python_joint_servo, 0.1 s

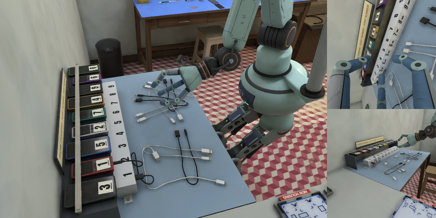R joints -31 15 131 -135 49 -13, 507 176 150, 91 -3 -42, -41 19 -89, 57, tips 0 -36 147, 32 18 147, -31 19 147. Torso joints 203. Base. Camera 659 833 672, -18 -73 -66, -97 24 0
arm.servo_j([-0.543, 0.262, 2.290, -2.360, 0.849, -0.231])
arm.gripper.move(0.057)
arm.move_thumb(0.000, -0.036, 0.147)
arm.move_index(0.032, 0.018, 0.147)
arm.move_middle(-0.031, 0.019, 0.147)
torso.move(0.203)
base.move(0.000, 0.000, 0.000)

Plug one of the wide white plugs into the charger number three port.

arm.servo_j([-0.605, 0.303, 2.214, -2.165, 0.884, -0.069])
arm.move_index(0.031, 0.019, 0.147)
arm.move_middle(-0.031, 0.018, 0.147)
